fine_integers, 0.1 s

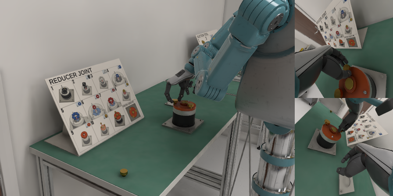R 491 -80 104, 0 0 -100, 26 97 0, 10, tips 16 29 124, 15 65 126, 7 43 74. L 442 94 122, 1 -1 -100, -42 -91 0, 23, tips 15 -26 124, 24 -64 125, 6 -64 126. Base. Camera -364 1022 589, 68 -64 -36, -68 -73 3
49079,-8034,10401,-4038,-31137,-10,1041,1554,2860,12420,1537,6471,12559,660,4332,7431,44230,9397,12206,30658,-6682,159,2283,1495,-2615,12440,2356,-6416,12538,640,-6379,12555,0,0,0

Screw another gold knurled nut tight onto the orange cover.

49057,-8021,10417,-4038,-31138,-13,1058,1556,2804,12420,1530,6545,12473,656,4338,7448,44010,9285,12149,31055,-4833,-7,1886,1507,-2850,12390,2352,-6202,12528,640,-6184,12547,0,0,0
